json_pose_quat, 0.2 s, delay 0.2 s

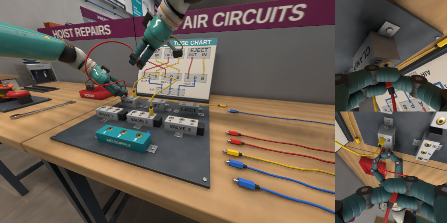R 599 95 1043, 40 63 -67, -92 25 -31, 0, tips 0 -8 130, 12 0 128, -12 13 131. L 701 194 917, 37 -61 -70, 93 28 25, 0, tips 0 9 130, 12 1 127, -12 -12 133. Base. Head 0 26. Camera 199 0 1060, 90 0 -43, 0 -100 0
{"right": {"position": [0.599, 0.095, 1.043], "rotation": [0.392, -0.600, 0.688, 0.115], "gripper": 0.000, "thumb": [0.000, -0.008, 0.130], "index": [0.012, 0.000, 0.128], "middle": [-0.012, 0.013, 0.131]}, "left": {"position": [0.701, 0.194, 0.917], "rotation": [0.367, 0.588, 0.709, -0.129], "gripper": 0.000, "thumb": [0.000, 0.009, 0.130], "index": [0.012, 0.001, 0.127], "middle": [-0.012, -0.012, 0.133]}, "base": [0.000, 0.000, 0.000], "head": [0.001, 0.449]}

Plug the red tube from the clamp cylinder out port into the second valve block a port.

{"right": {"position": [0.600, 0.096, 1.043], "thumb": [0.000, 0.001, 0.126], "index": [0.012, -0.004, 0.125], "middle": [-0.012, -0.003, 0.120]}, "left": {"position": [0.698, 0.200, 0.903], "rotation": [0.305, 0.604, 0.729, -0.108], "thumb": [0.000, -0.008, 0.116], "index": [0.012, 0.006, 0.123], "middle": [-0.012, 0.008, 0.121]}}
